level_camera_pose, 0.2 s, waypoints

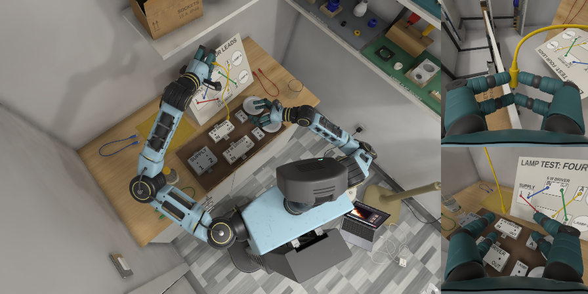R 155 1011 549, -87 40 29, 33 4 94, 60, tips 19 -38 131, 19 38 131, -19 38 131, -19 -38 131. L -34 695 583, 38 31 87, -20 95 -24, 7, tips 19 11 109, 19 -12 108, -19 -6 107, -19 6 107. Base. Camera 1260, 0 94 35, 100 0 0
R539753387413540529533504594060t500500500i500500500m500500500r500500500 L491674396538531587480595476007t500500500i500500500m500500500r500500500 B500500500

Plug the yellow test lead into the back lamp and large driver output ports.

R529763376409529529530501595060 L491674396538531587480595476000t500495496i500508494m500505497r500495497
